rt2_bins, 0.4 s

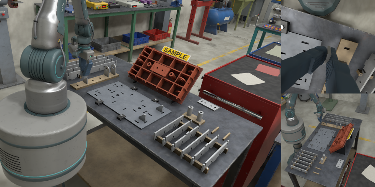R 397 121 107, 0 0 -100, 26 97 0, 5. Base. Camera -545 -656 692, 80 36 -49, 47 -88 12

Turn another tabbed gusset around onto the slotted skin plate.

0 136 107 128 128 126 14 255 128 128 128
